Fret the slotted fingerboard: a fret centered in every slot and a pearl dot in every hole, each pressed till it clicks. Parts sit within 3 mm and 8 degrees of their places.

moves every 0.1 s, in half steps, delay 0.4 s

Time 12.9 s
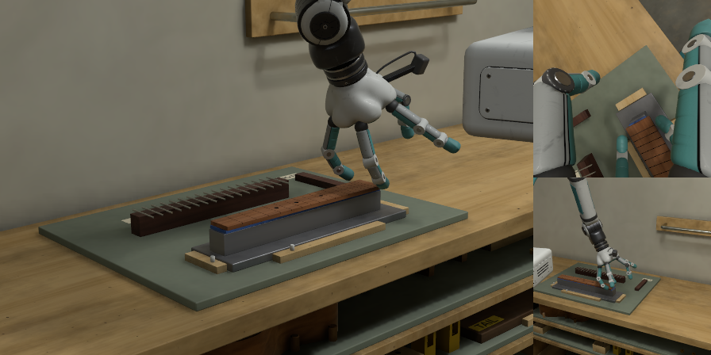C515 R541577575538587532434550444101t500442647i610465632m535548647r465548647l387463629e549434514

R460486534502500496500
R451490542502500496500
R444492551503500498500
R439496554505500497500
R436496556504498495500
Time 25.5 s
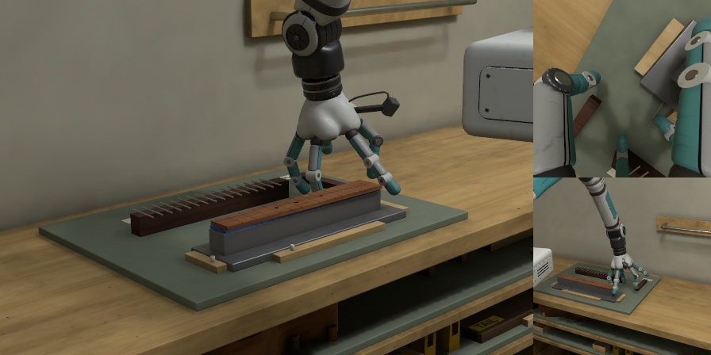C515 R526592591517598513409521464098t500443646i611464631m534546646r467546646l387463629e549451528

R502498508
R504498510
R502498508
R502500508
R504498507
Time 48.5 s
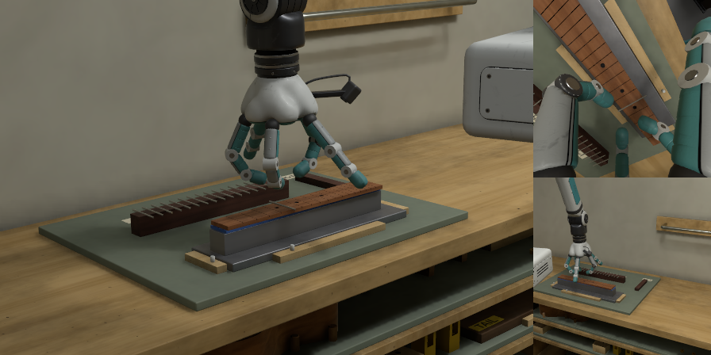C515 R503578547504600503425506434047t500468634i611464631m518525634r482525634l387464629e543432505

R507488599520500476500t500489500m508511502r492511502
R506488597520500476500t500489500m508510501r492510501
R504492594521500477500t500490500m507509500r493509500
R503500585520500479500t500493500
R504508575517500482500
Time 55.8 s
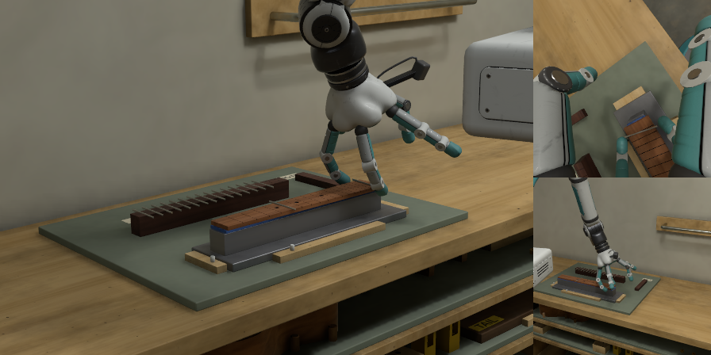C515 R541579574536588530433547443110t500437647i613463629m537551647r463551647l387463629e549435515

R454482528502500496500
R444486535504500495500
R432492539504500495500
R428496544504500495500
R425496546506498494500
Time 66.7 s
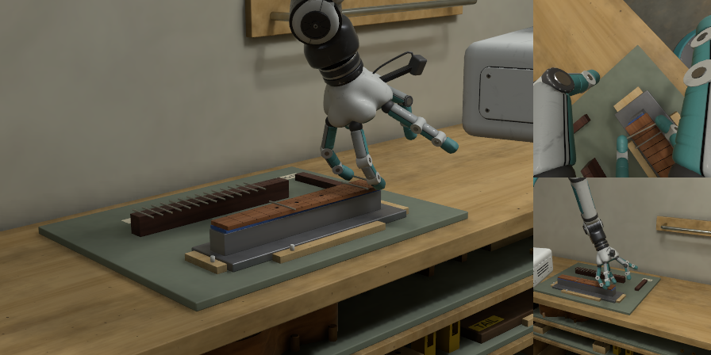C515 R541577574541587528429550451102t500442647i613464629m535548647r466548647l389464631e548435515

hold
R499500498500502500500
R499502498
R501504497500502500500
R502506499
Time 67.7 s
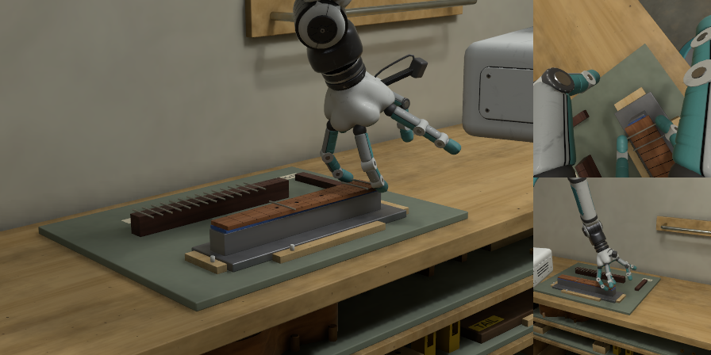C515 R541579575539587531433550445102t500442647i613464629m535548647r466548647l389464631e548436515

Rm503504500
Rr498503500
Rt500499500m501502500
R502496499
R502494499
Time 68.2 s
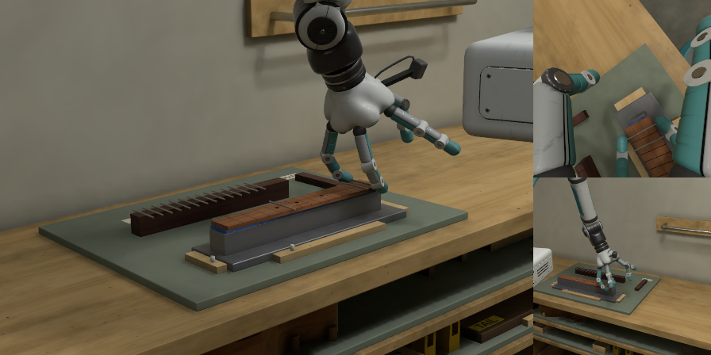C515 R541579575539587531433550445103t500440647i613464629m535548647r465548647l389464631e548436515

R502488499
R502482499
R490480504
R474482511502500499500
R455484523502500496500
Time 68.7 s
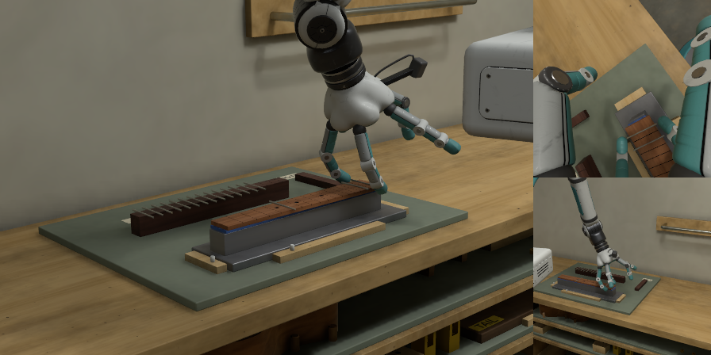C515 R541578575539587531433550445110t500437647i613464629m537551647r463551647l389464631e548436515

R441488529502500496500
R430492536503500498500
R423494538505498497500
R419496540504498495500
R419498540504500495500
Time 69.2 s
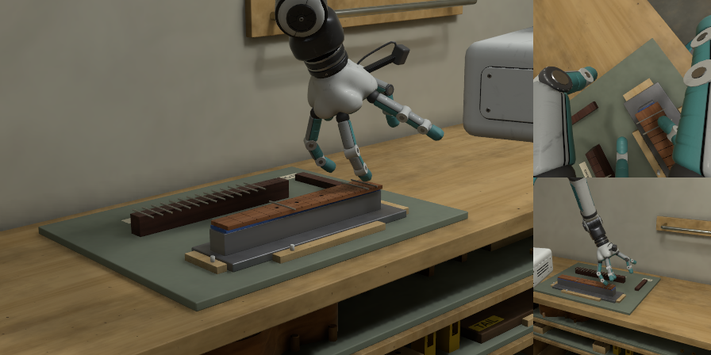C515 R533574578540586532434552445110t500437647i613464629m537551647r463551647l389464631e547435514

R424502537503500498500
R429508534503498498500
R443520530503498498500
R455532523
R473532514503500501500
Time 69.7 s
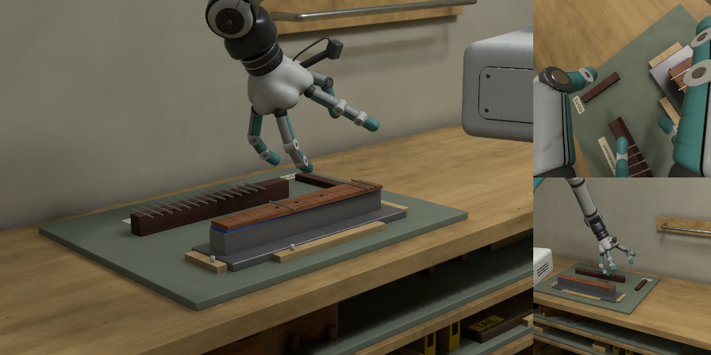C515 R512573589543583535436556447110t500437647i613464629m537551647r463551647l389464631e537447516

R491524505
R503512501
hold
hold
R502498499
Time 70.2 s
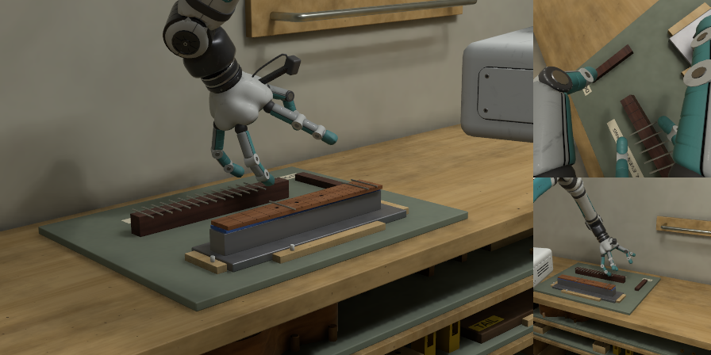C515 R499579595545582537437558448110t500437647i613464629m537551647r463551647l389464631e529462519

hold
R502500499
R503504501498500501500
R503506501
R503506501t500501500m500499500
R503504501498500504500t500502500r501499500l499500498
R504504500495500508500t500507500i497501502m496495500r504495500l500500499
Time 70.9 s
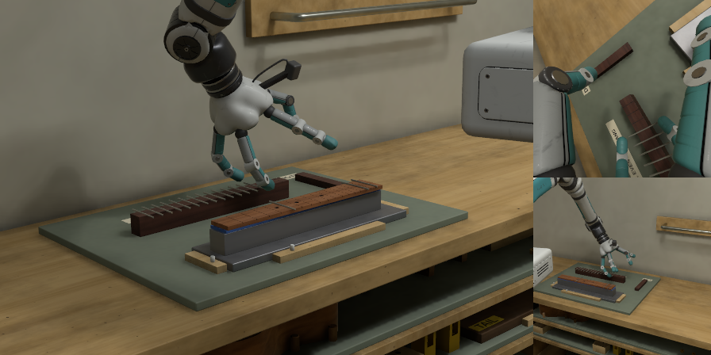C515 R499581595544582537437558448110t500437647i613464629m537551647r463551647l389464631e529464519

R504504500492498510500t500501500i500499500m499499500r501499500l498499498
R502506499490500511500t500501500r501499500l497499497
R502506499494500509500t500511499i498500501m494492499r506492499l498499498
R503506501t500501500i500501500m499498500r501499500l497499497
Rl496499496
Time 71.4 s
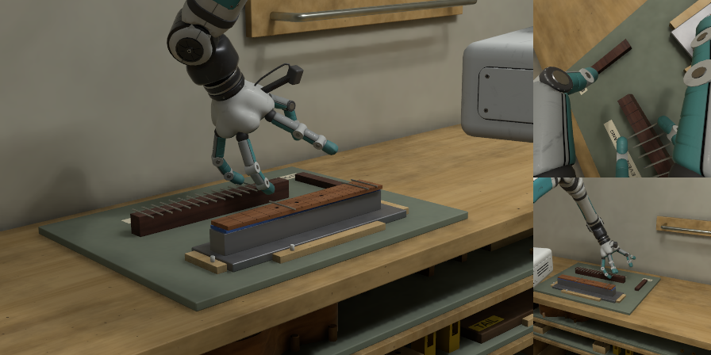C515 R499583595542584535436555446107t500439647i612464630m537550647r464550647l390464632e530464520

Ri502500498l496499496
Rm500502500r499502500
R503496498
R503490498r500501500l496499496
R502486499
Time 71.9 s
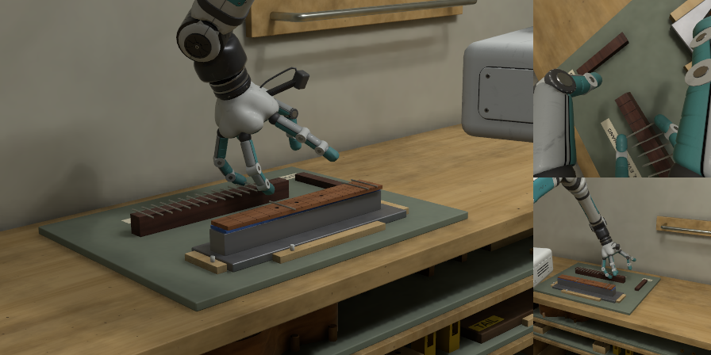C515 R499585595537587531433549444098t500444647i612464630m535546647r466546647l390464632e531463521

R509476495
R520464490l497499497
R533458485
R540464478
R547474473
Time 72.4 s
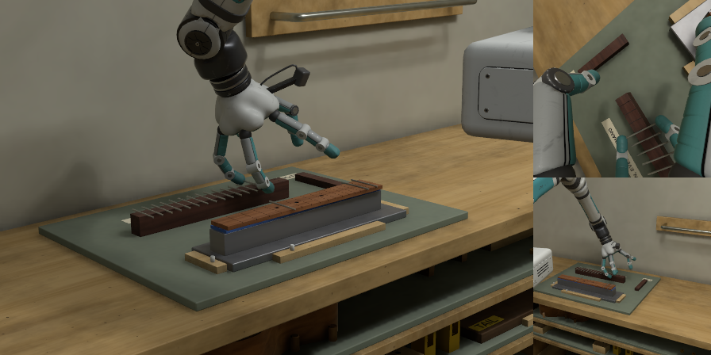C515 R499584595537587532433549444102t500441647i612464629m535548647r465548647l389464631e531462521

R553482472
R558490469
R562496467
R563498466
R562498467
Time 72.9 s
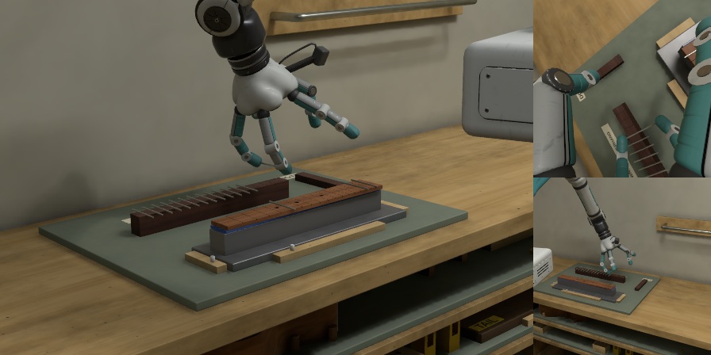C515 R508575591537587532433548444102t500441647i612464629m535548647r465548647l389464631e536450518

R559498466
R558500469
R555500471
R547502473
R539504479
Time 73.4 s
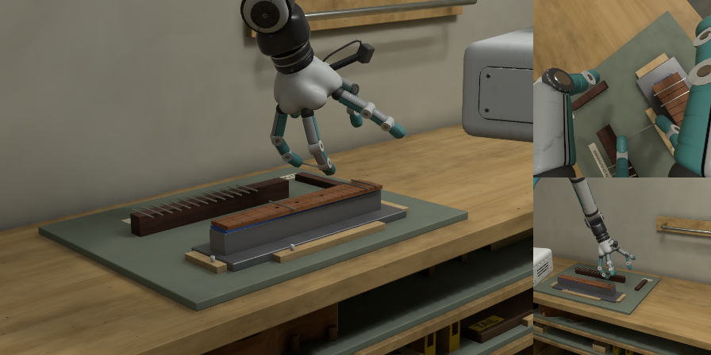C515 R524574582537587532433548444102t500441647i612464629m535548647r465548647l389464631e543439515

R532506483
R520510490
R510516496
R503514498
hold
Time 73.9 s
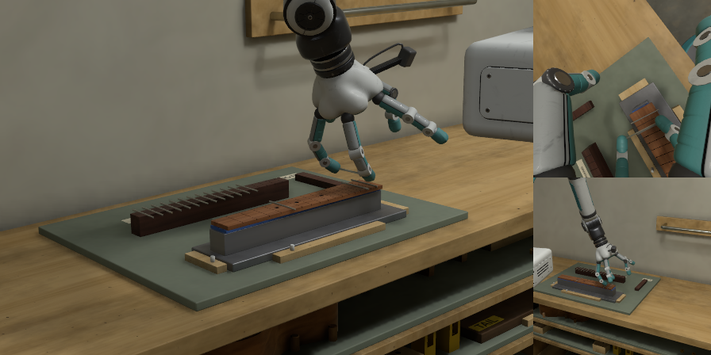C515 R536574575537587532433548444102t500441647i612464629m535548647r465548647l389464631e548433513

hold
R499502498
R498506497500502500500
R498506497
R499504498t500498500m501501500r499501500
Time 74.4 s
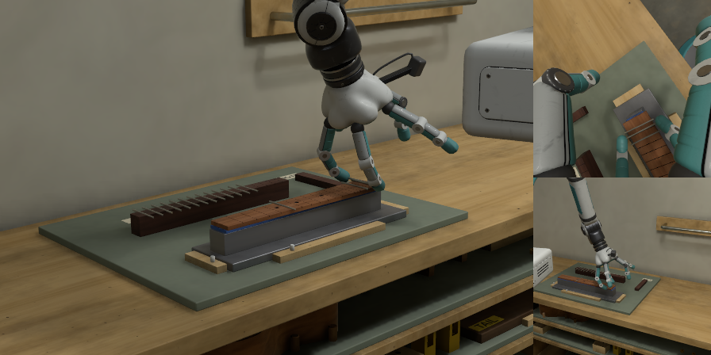C515 R539578573537587531433549444102t500441647i612464629m535548647r465548647l389464631e548434514

R502502499t500496500m502503500r498503500
Rt500496500
hold
hold
R502496499
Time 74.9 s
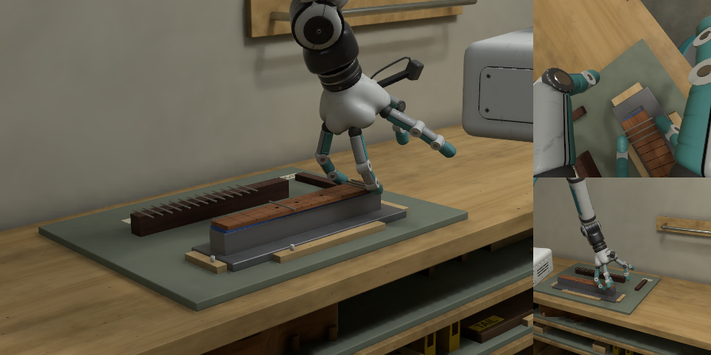C515 R539579573537587531433549444102t500441647i612464629m535548647r465548647l389464631e547436514

R502492499
R502486499
R500482500
R485480507502500499500
R467480515
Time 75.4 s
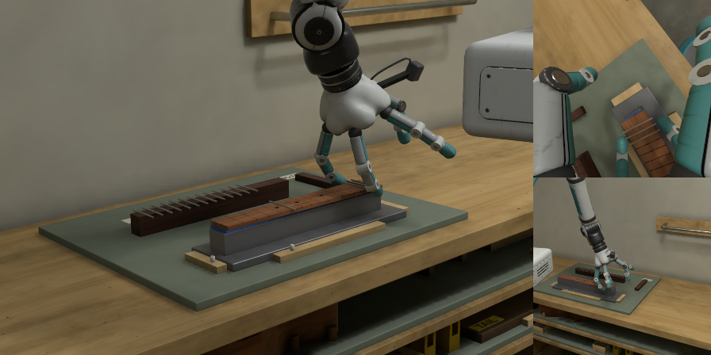C515 R539579573537587531433549444109t500437647i612464629m537550647r463550647l388464630e547436514

R449484524502500496500
R436488530502500496500
R425492534504500495500
R420494538504500495500
R417496537504498495500
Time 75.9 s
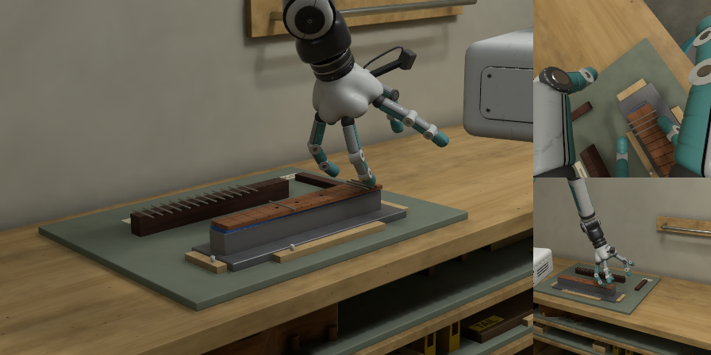C515 R535575575538587532433549445109t500437647i612464629m537550647r463550647l388464630e547434513

R417498537504498495500
R423504535505500497500
R431512533505498497500
R446524526503498498500
R460532520
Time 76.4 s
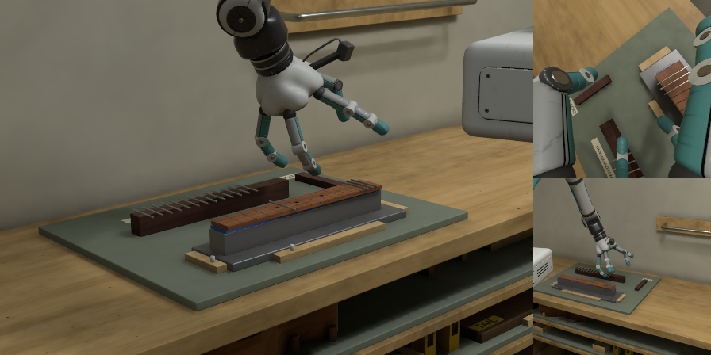C515 R517573583542584534435554446109t500437647i612464629m537550647r463550647l388464630e537445514

R479528511502500499500
R495520503
R503510501
R504502500
hold
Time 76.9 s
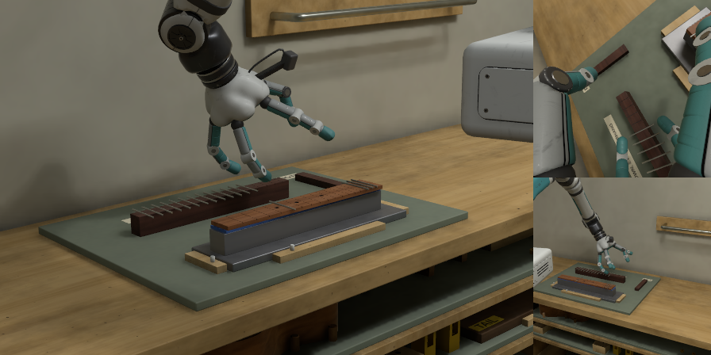C515 R497578592544582537438558447109t500437647i612464629m537550647r463550647l388464630e528461517

hold
R502502499
R502504499
R503506501
R503506501499500503500t500502500m499499500r501499500l499499499
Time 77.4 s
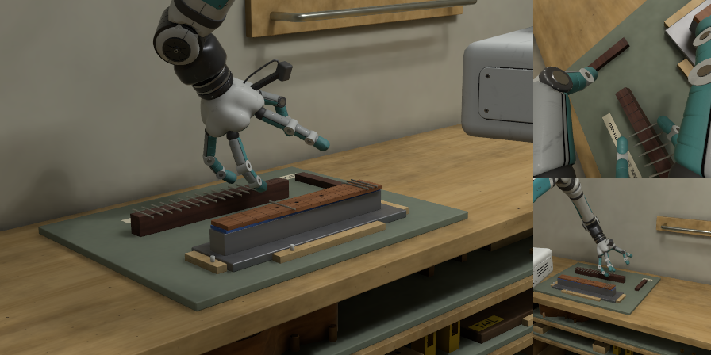C515 R496581593545581537438558447109t500437647i612464629m537550647r463550647l388464630e527464517

R504506500498500504500t500504500i500500501m498497500r502497500
R504504500495500508500t500501500i500499500m499499500r501499500
R503506501492500510500t500501500m499499500r501499500
R503506501490500511500t500509499i497501503m495493499r505493499l501501501
R502504499t500501500i501500500m499499500r501499500l499500499
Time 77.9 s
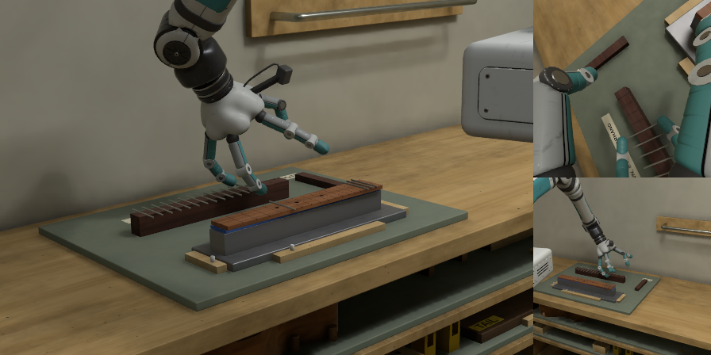C515 R496582593545581537438558447109t500437647i612464629m537550647r463550647l388464630e527465518

R502502499t500504500i500501500m498497500r502497500l500500499
R502502499t500497500i501500499m501502500r499502500l499500499
Rm500502500l499500499
R503496501t500498500
R502494499i504498496
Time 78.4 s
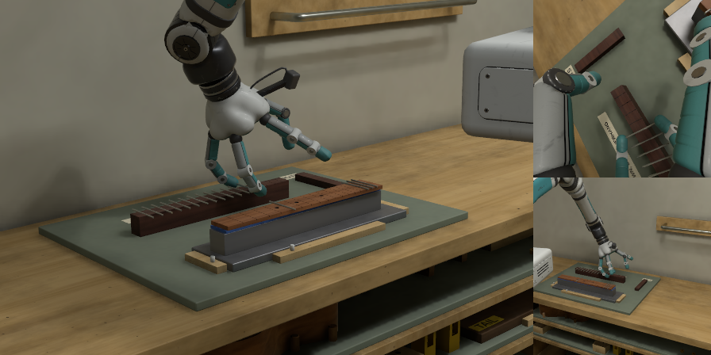C515 R496585593539586532434550444097t500445646i612464630m534545646r466546646l389464630e529464519

R502490499
R503484498i503499497
R513470494i501500499
R525460487m500499500
R535460481r501500500
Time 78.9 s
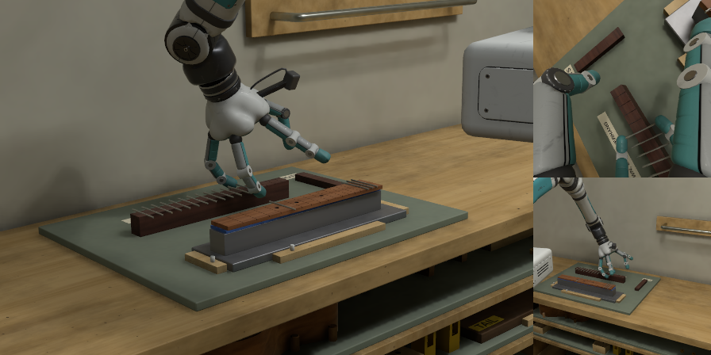C515 R496585593538587532434550444101t500442646i611464631m534548646r465547646l387464629e529464519

R542468477
R549478472
R552484470
R556492465
R561496465
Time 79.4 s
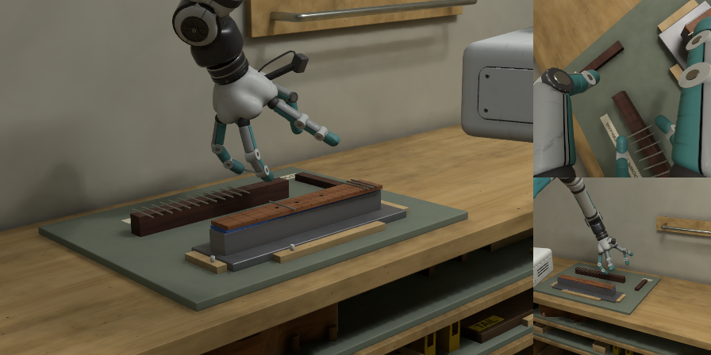C515 R500577590538587532434550444101t500442647i612464630m535547646r465547646l387464629e532455517

R562498464
R561498465
R559498466
R556500468
R550502471
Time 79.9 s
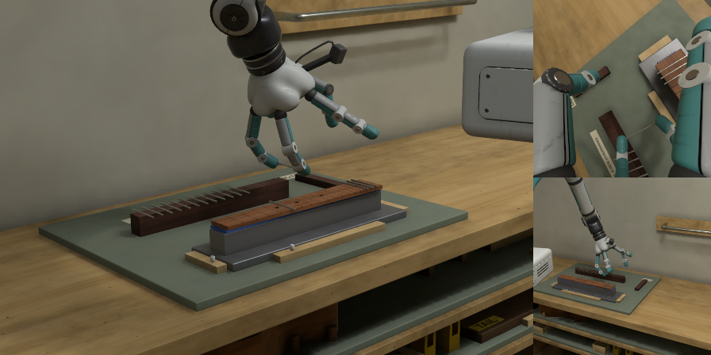C515 R514574582538587532434550444101t500442647i611464631m535547646r465548646l387464629e539443514

R544504476
R537504480
R527506483
R515512491
R505516497
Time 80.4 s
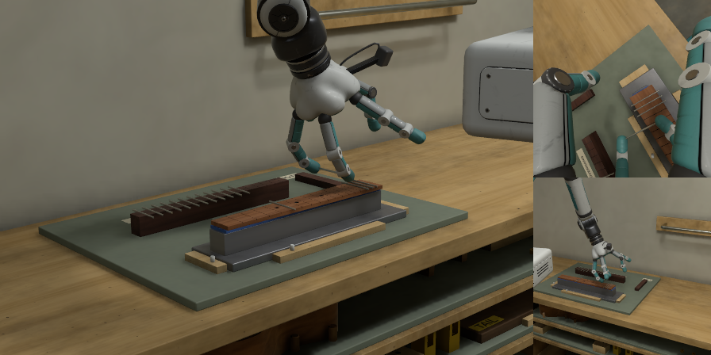C515 R529574573538587532434550444101t500442647i611464631m535547646r465548646l387464629e544435511

R503510501
hold
hold
R502498499
hold
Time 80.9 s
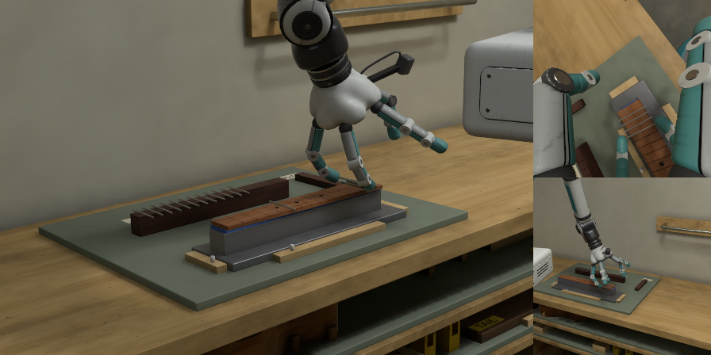C515 R535577570538587532434550444101t500442647i611464631m535547646r465548646l387464629e546435512

R501500497
R500502496
R500506496500502500500
R499506498
R500504500t500497500m501502500r499502500
Rt500495500m502504500r498503500
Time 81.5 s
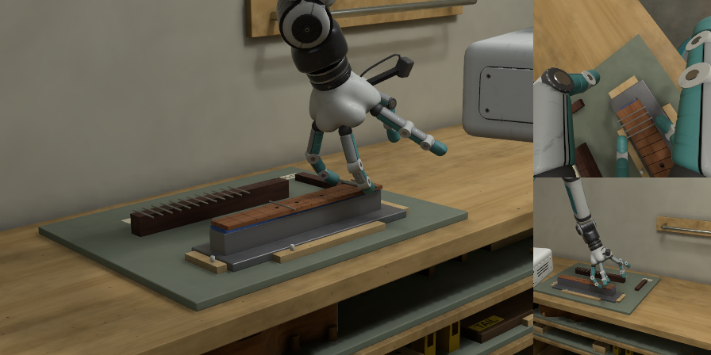C515 R535578570539586532434550444101t500442647i611464631m535547646r465548646l387464629e545435512

hold
Rr498502500
hold
hold
hold
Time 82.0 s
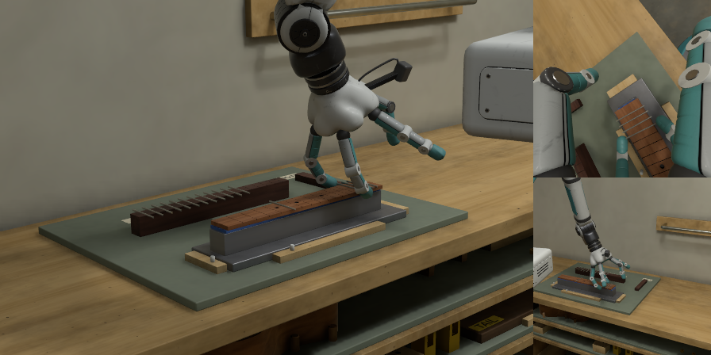C515 R535579569539586532433550445106t500438647i611464631m536549646r464549646l387464629e544436512

R502496499
R502490499
R502484499
R497482502
R482480509502500499500
R464482518
R446486526502500496500
R434490534502500496500
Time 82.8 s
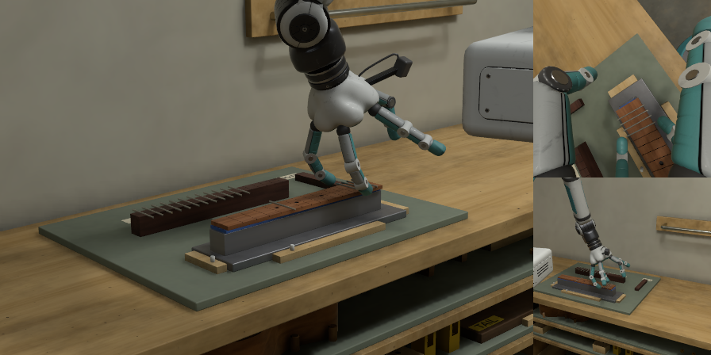C515 R534577569539586532433550445110t500437647i611464631m537551646r463551646l387464629e545435512

R425494539502498496500
R422496541505498497500
R419496540505500497500
R421498539503500498500
R427506538503498498500
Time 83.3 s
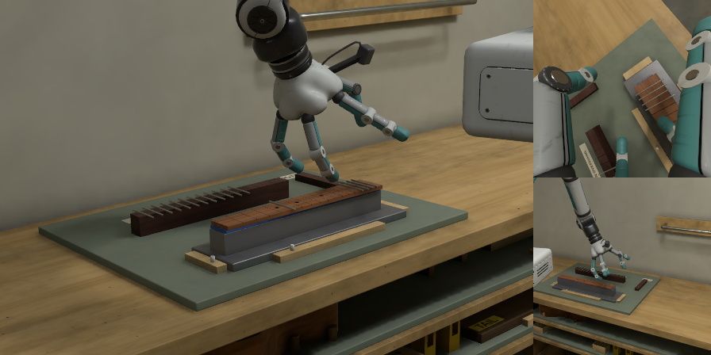C515 R523573575541585533435553446110t500437647i611464631m537551646r463551646l387464629e541438511

R437516532503498498500
R450526526503500498500
R467532518
R485528507
R498518501
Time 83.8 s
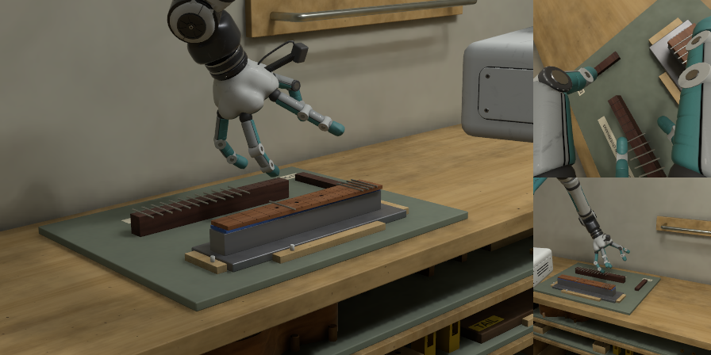C515 R499574587544582536437557447110t500437647i611464631m537551646r463551646l387464629e531452514

hold
hold
hold
R502502499
R502504499502498499500
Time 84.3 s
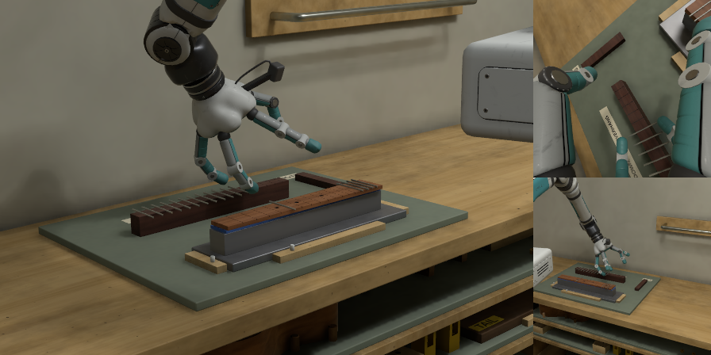C515 R493581590545582537438558448110t500437647i611464631m537551646r463551646l387464629e526464516

R502506499
R503506501500500500500t500502500m499499500r501499500
R503506501498500504500t500504500i501500499m498497500r502497500l501500501
R504504500494500506500t500502500m499499500r501499500l500499500
R504504500492500510500m500499500l500499500
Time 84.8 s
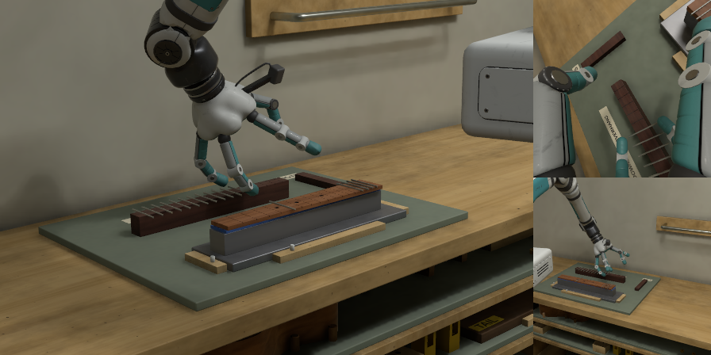C515 R493582590544581538438558448110t500437647i611464631m537551646r463551646l387464629e526465516

R503506501492500510500t500509500i501500499m495493500r505493500l502501502
R503504501494500506500t500501500i502499498m499499500r501499500l500501500
R503504501t500504500m497496500r503496500l500501500
Rt500497500i504498496m501501500r500502500
Ri503499497m500501500
